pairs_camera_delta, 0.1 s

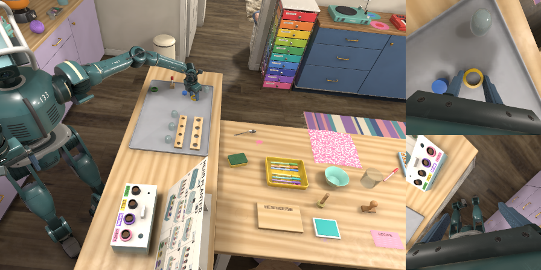R -540 125 803, -7 68 73, -67 51 -54, 110. L -50 -232 1683, 9 59 81, 66 57 -49, 43. Base. Camera 1084, 7 -69 -72

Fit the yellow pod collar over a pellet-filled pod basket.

R: position x=+0 y=+0 z=+0 | L: position x=-1 y=-1 z=-10 rotation rx=-0.1 ry=+0.5 rz=+0.5 grip=-2 | base forward=+0 left=+0 turn_left=+0.0
